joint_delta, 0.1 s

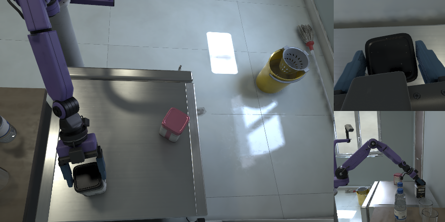R joints -15 -2 45 88 -41 2 48, 695 204 987, 68 18 -71, 19 -98 -7, 81. Camera 813 323 1726, -40 14 -91, 5 99 14

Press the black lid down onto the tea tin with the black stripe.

R487515506495494499504490
